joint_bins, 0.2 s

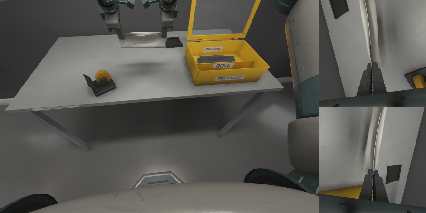R joints 112 20 -109 81 -95 68 -26, 805 -95 1077, 50 0 -87, 87 -1 50, 3. L joints 114 22 -113 82 -92 64 -29, 808 121 1077, 50 0 -86, -86 1 -50, 3. Torso joints 671. Base. Head -6 54. Camera 129 -7 1386, 58 -6 -82, -10 -100 0

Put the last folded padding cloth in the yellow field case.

128 128 128 128 128 128 128 0 128 128 128 128 128 128 128 3 128 131 76 128 128 128
